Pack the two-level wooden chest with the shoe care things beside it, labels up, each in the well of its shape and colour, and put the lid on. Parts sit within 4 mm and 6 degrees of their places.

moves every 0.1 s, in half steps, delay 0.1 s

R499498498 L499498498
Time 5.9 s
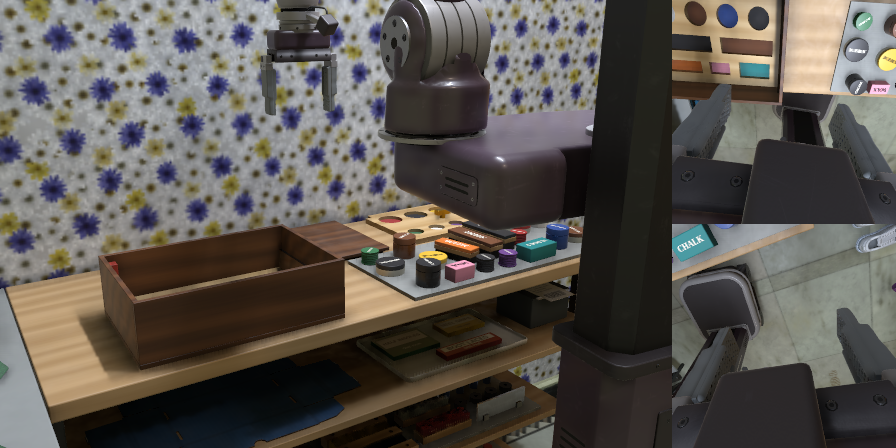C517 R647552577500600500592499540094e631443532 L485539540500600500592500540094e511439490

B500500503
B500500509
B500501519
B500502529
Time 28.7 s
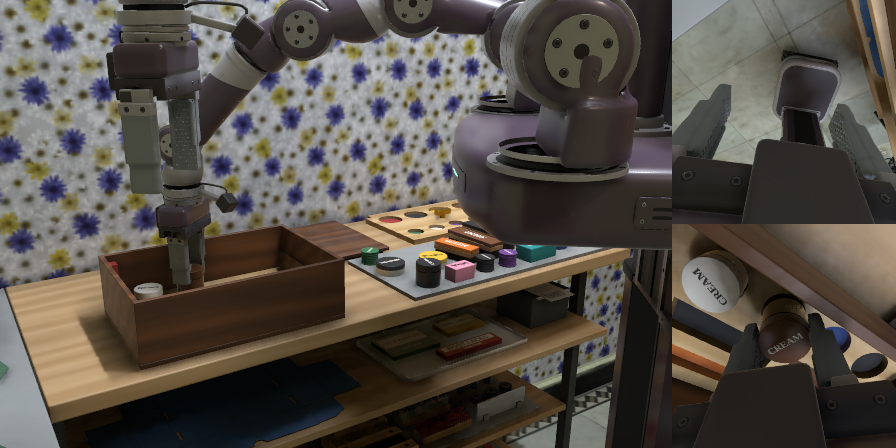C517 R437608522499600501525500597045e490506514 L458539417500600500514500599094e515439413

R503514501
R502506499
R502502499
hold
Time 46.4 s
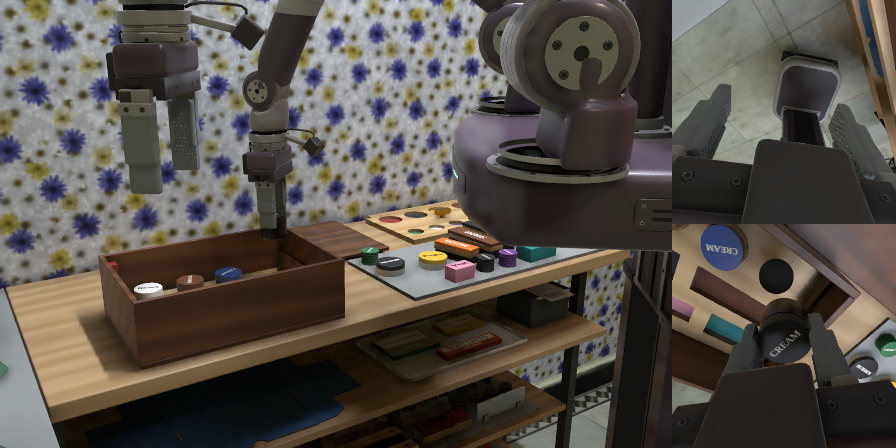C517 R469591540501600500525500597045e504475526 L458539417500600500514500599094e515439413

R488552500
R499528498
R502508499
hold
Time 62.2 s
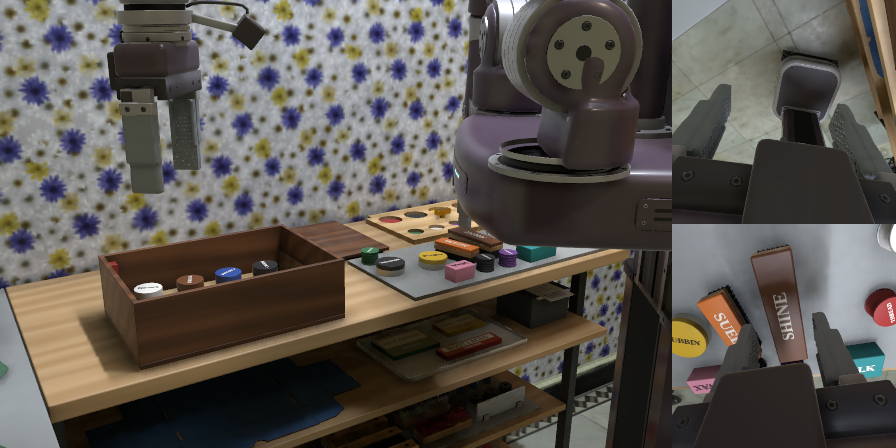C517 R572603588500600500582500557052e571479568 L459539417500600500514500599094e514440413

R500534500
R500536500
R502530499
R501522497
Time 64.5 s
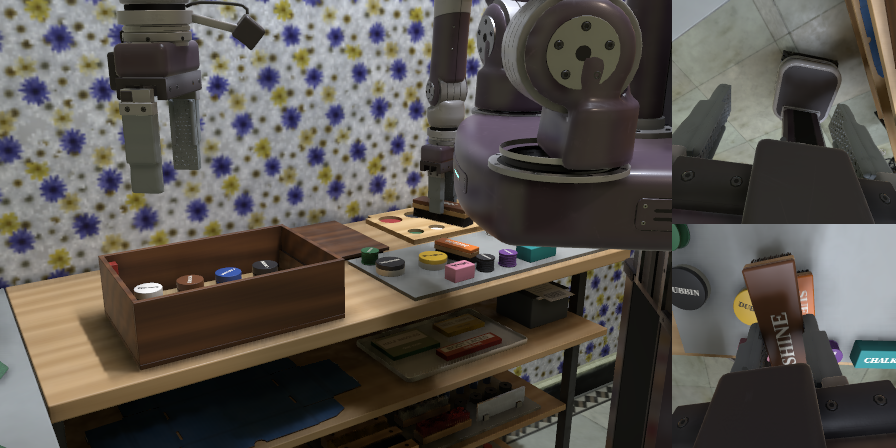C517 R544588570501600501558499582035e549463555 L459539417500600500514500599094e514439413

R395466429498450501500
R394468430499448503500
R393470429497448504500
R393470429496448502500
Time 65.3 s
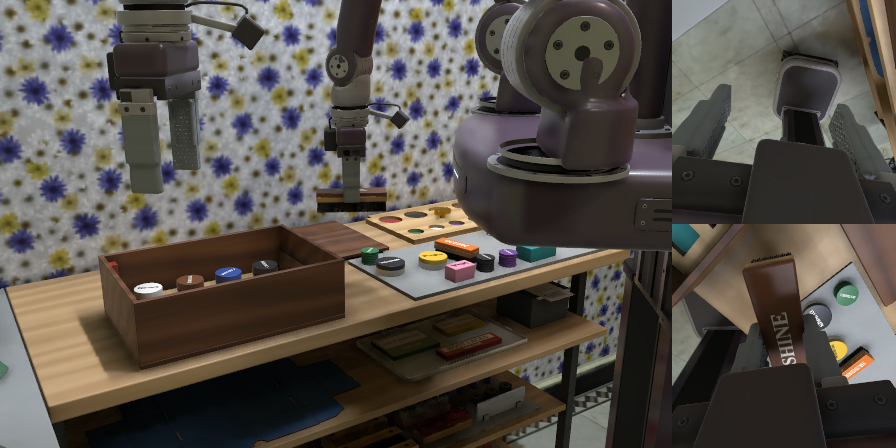C517 R501576542501600501489499599035e523455526 L459539417500600500514500599094e515439413

R393500429496454502500
R397524433496460502500
R406550440499468503500
R429578454499476503500
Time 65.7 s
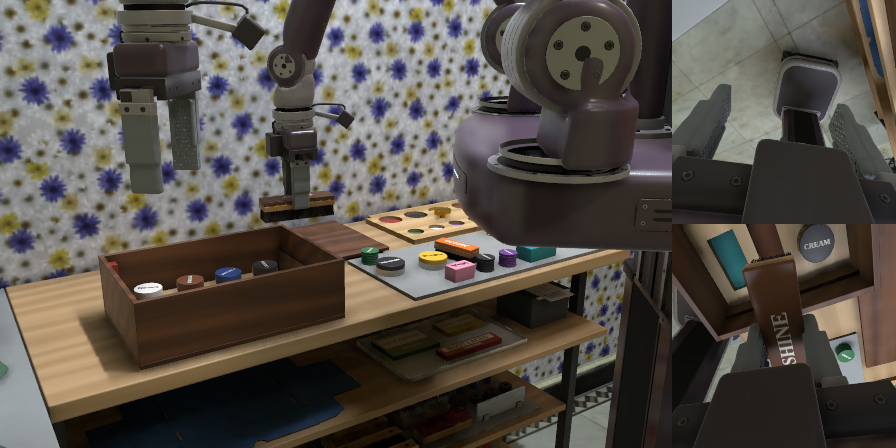C517 R476581526501600501456499590035e510463517 L459539417500600500514500599094e515439413

R453592469499486503500
R477582483499494503500
R492562493
R499532498
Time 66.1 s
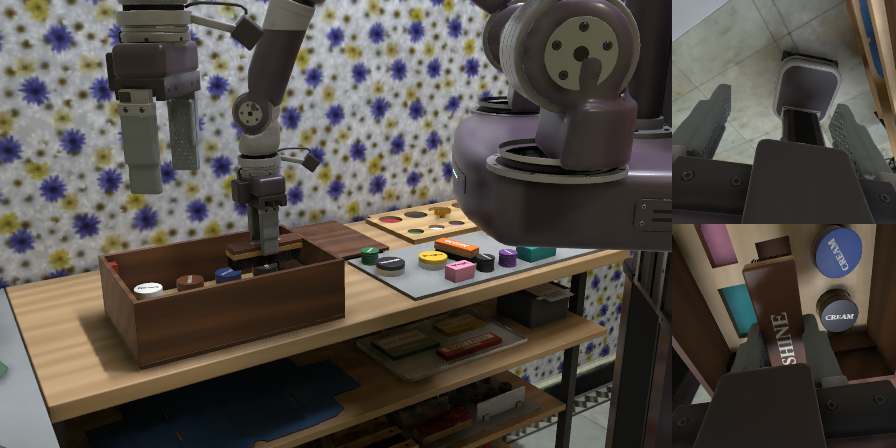C517 R469597522501600501450500587035e501479515 L458539417500600500514500599094e515439413

R502510499501498502500
hold
hold
R503512501
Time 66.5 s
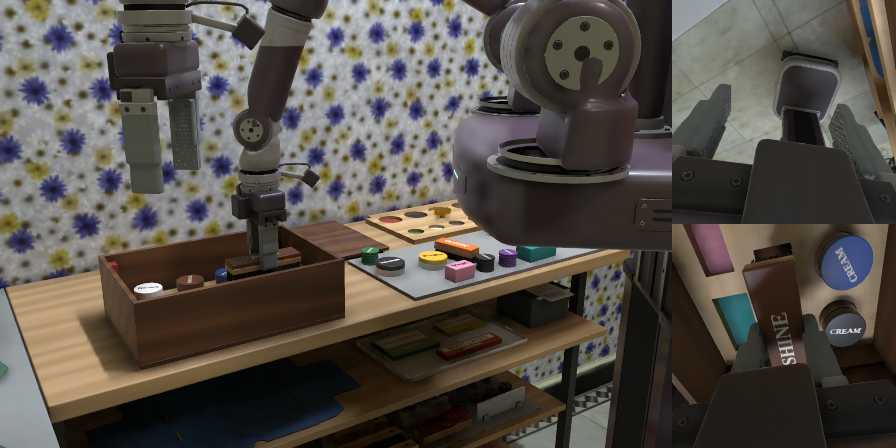C517 R469599522500600501449499586035e500480515 L459539417500600500514500599094e515439413

R503526501
R503534501499498503500
R504538498
R502534499
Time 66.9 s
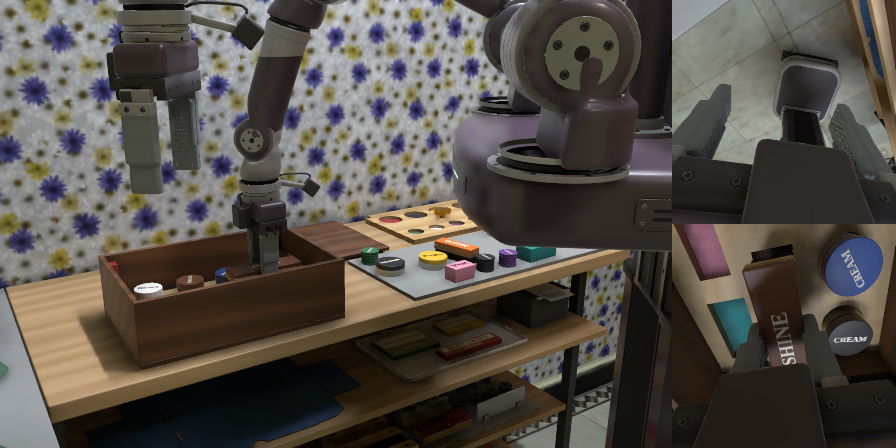C517 R469606522499600501449499586035e498486516 L458539417500600500514500599094e515439413

R502528499
R502520499
R503512501
hold
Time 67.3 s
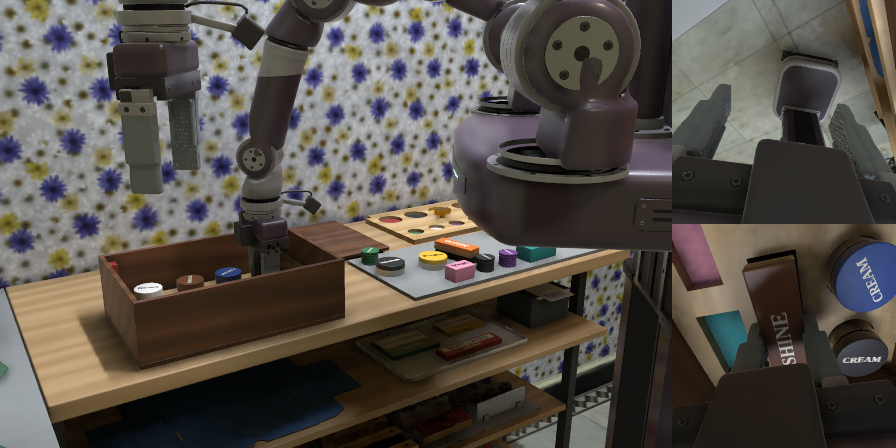C517 R469612522499600501449499586035e497491516 L459539417500600500514500599094e515439413

hold
R502500499
hold
R502502499500500500510
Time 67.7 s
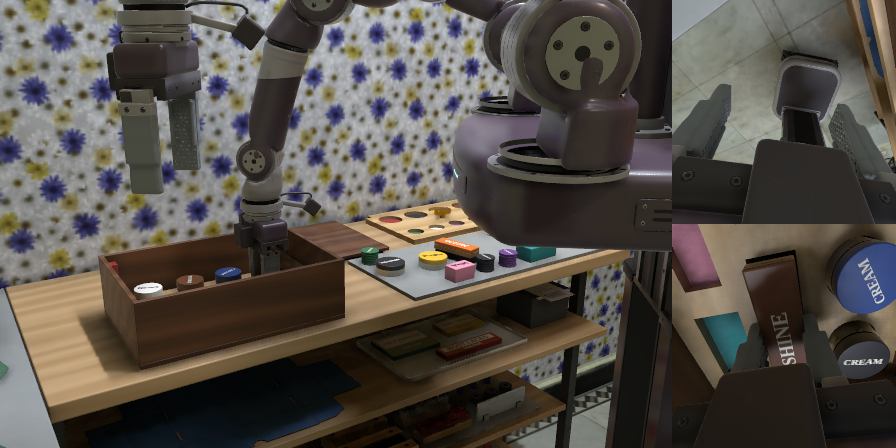C517 R469612522499600501449499586035e497491516 L459539417500600500514500599094e515439413

R502500499500500500508
hold
hold
R503494501
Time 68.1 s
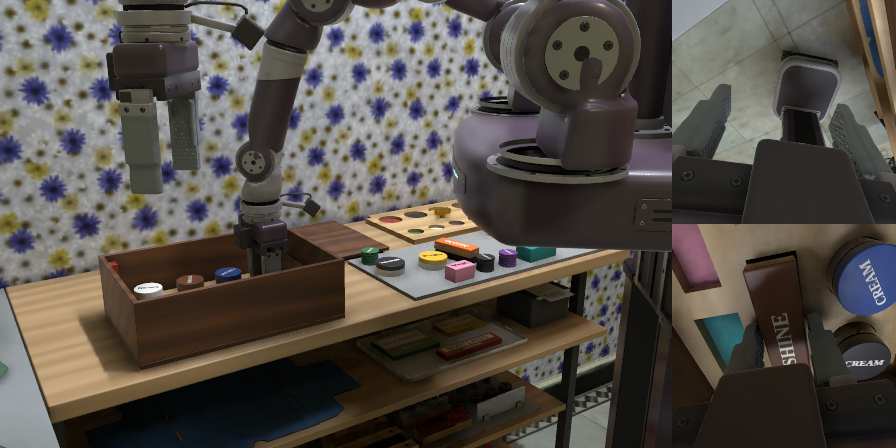C517 R469612522499600501449499586043e497491516 L458539417500600500514500599094e515439413

R504476503
R506450503500502500500
R516422509500506500500
R532404517498510501500
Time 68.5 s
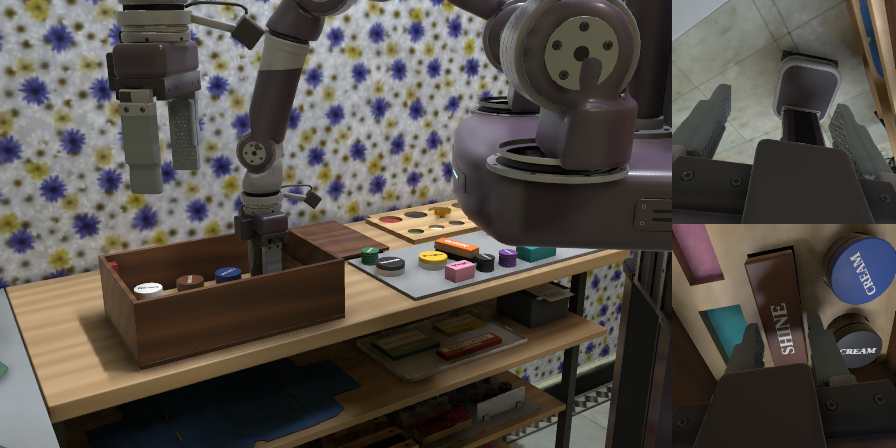C517 R470605522499600501450499586043e500481516 L458539417500600500514500599094e515439413

R556406531498516501500
R577420545499524498500
R593442554501534497500
R603464560501540497500
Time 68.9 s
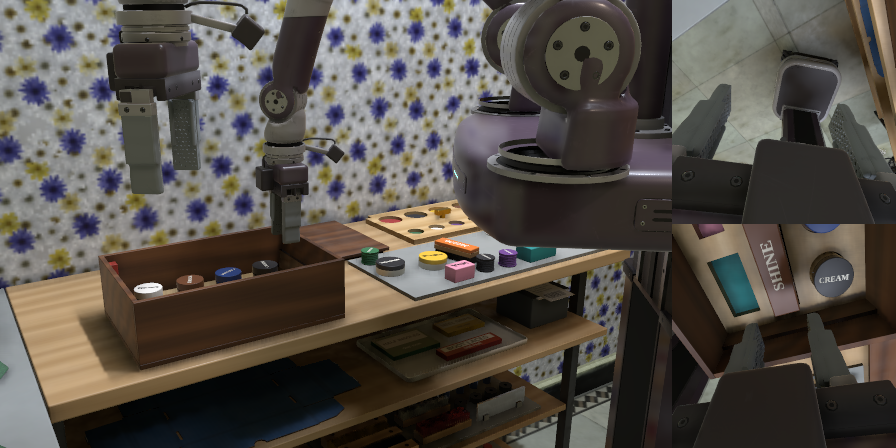C517 R483586530498600500463499593043e513464522 L459539417500600500514500599094e515439413

R607482562499544498500
R610494563499548498500
R611504562500552496500
R610508563500554496500
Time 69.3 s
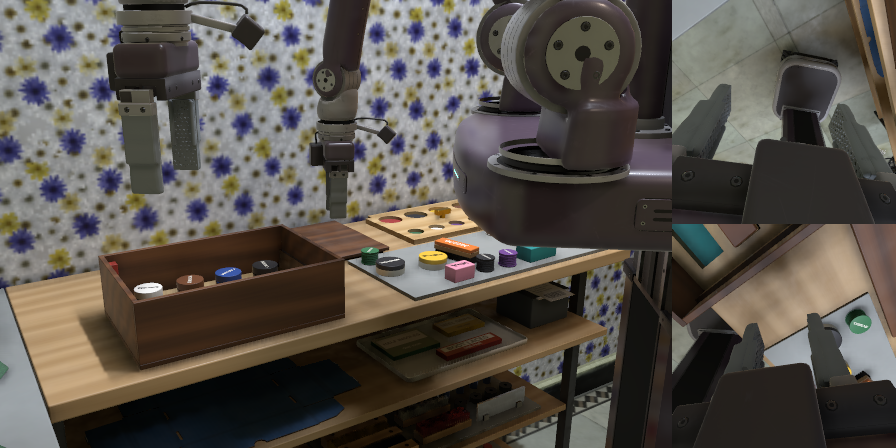C517 R506583544498600500496500600043e525459534 L459539417500600500514500599094e514439413

R610510563501554497500
R610510563502552499500
R610512563501550497500
R610516563501548497500
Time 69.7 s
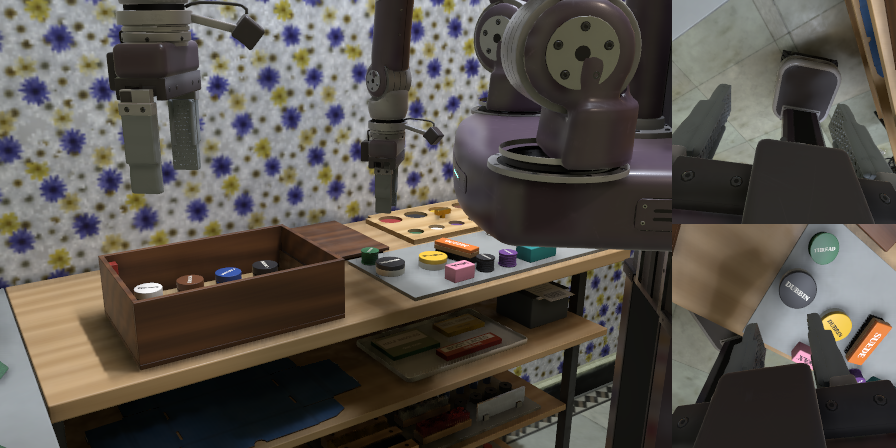C517 R529585558499600500535500594043e540460547 L459539417500600500514500599094e514439413

R607522562502546499500
R603530560500542500500
R596544555500534500500
R582554546502524499500
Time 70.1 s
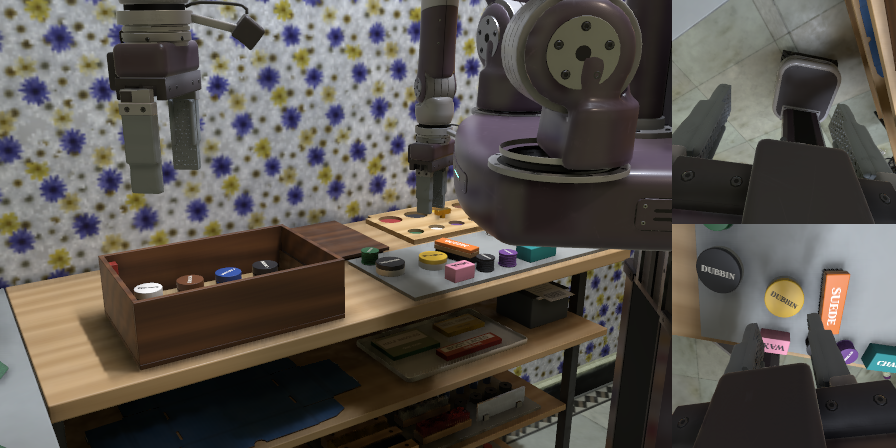C517 R551592571499600499563501578043e557467559 L459539417500600500514500599094e514440413

R554556528501514497500
R529548511501508497500e519548522 Le500498500
R511528503
R504508498
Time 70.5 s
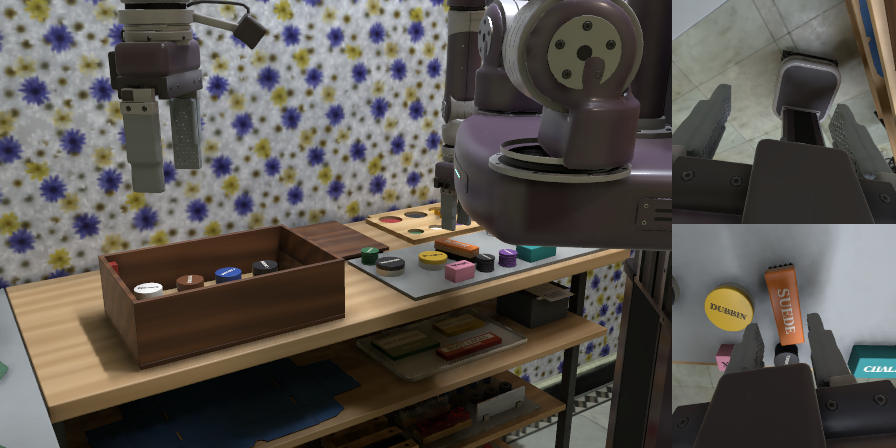C517 R561603577500600499570501571043e562477565 L459539417500600500514500599094e514439413

hold
hold
hold
hold
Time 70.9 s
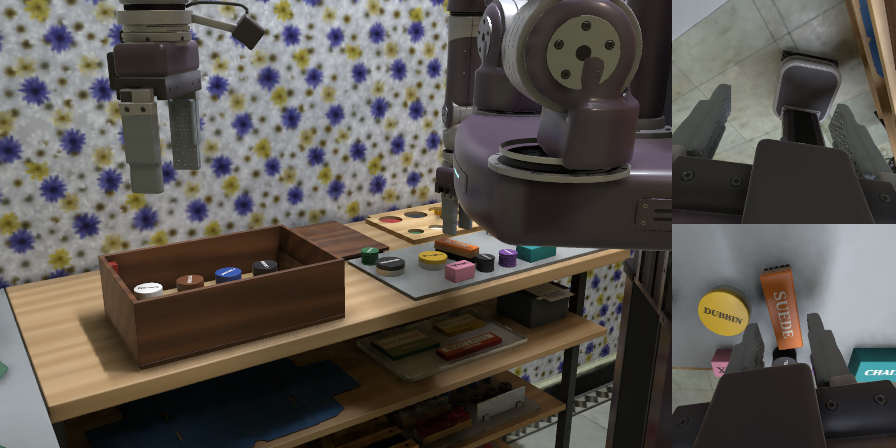C517 R561603577500600500570500571043e562477565 L459539417500600500514500599094e514439413

R502518499
R501538497e500538500 Le500498500
R499542498e502544495 Le500496500
R500534500e502536495 Le498496501
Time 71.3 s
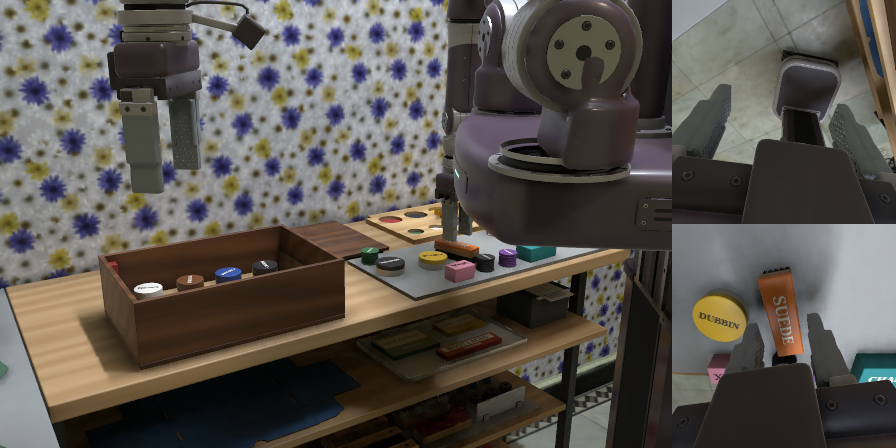C517 R561609577500600499570500571043e562484565 L459539417500600500514500599094e514439413

R502522499e501524497
R501510497e502512495 Le502502499
R501502497
hold
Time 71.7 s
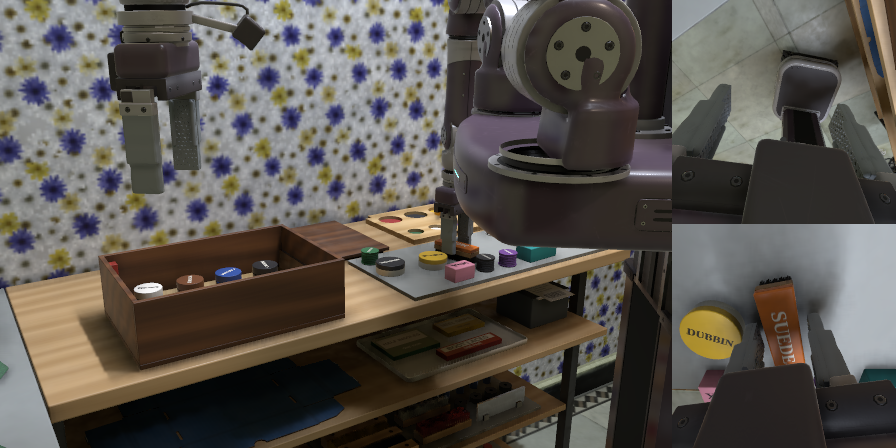C517 R561613577500600500570500571043e562487564 L459539417500600500514500599094e514439413

hold
R502498499501500502472
hold
hold
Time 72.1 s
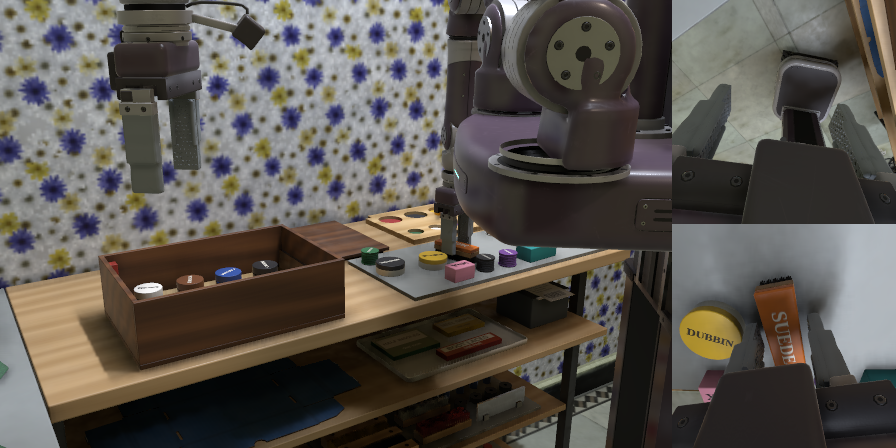C517 R561613577500600500570500571029e562487564 L459539417500600500514500599094e514439413

hold
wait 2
R499476498
R494454494
R474436478500494500500
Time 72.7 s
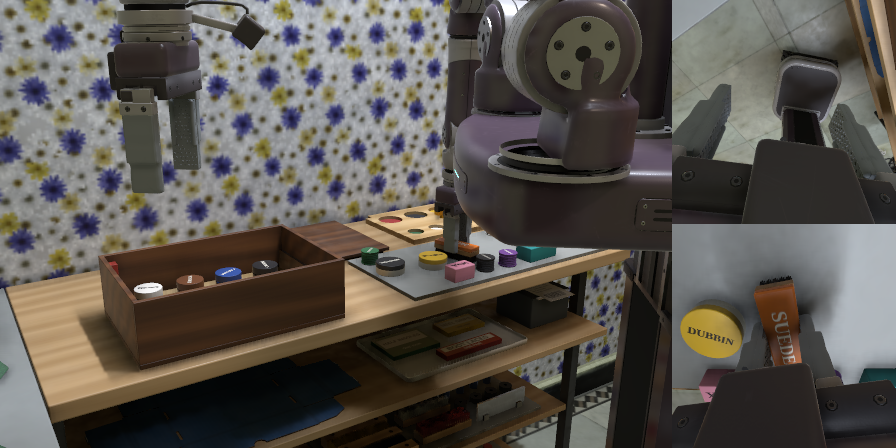C517 R560609577500600500570500571029e562483562 L459539417500600500514500599094e514439413

R450428459500488500500
R427432442499482498500
R411444432497478499500
R405456426498474501500
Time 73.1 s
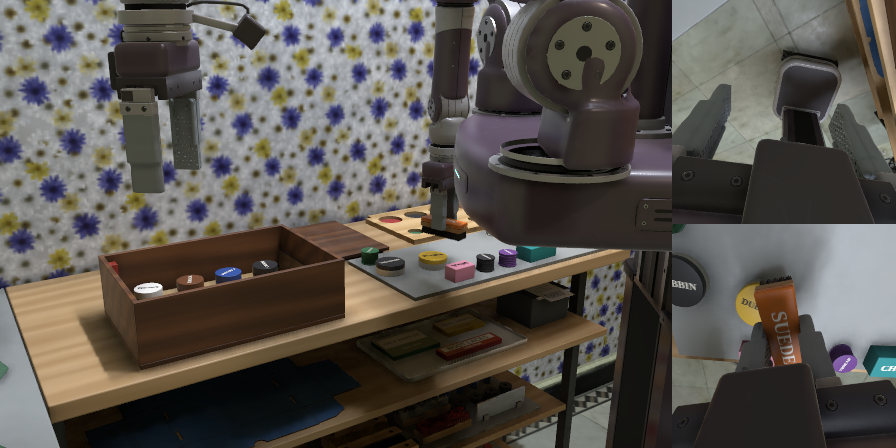C517 R548596568501600501563499578029e550469551 L459539417500600500514500599094e514439413

R402464424499470503500
R401470422498466501500
R401472422498464501500
R399474423498464501500e447484424 Le500498500
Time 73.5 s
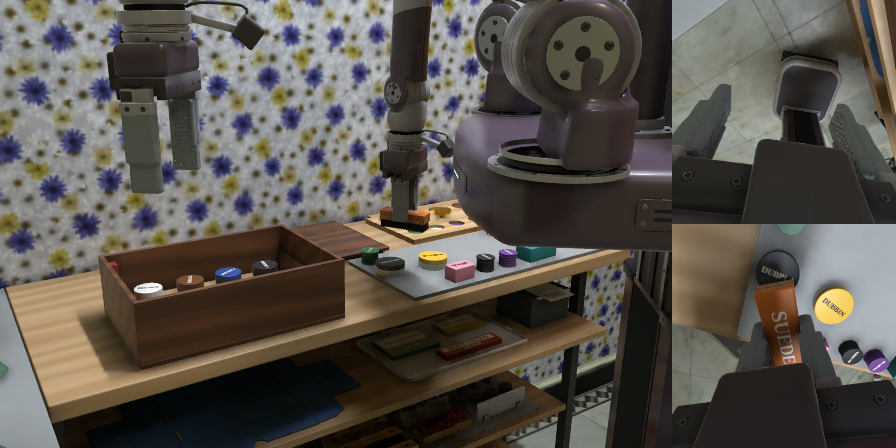C517 R526588551501600501543499590029e535463537 L459539417500600500514500599094e514439413

R398474421498464501500
R398474421497462504500
R400474420496462502500
R400474420496462502500
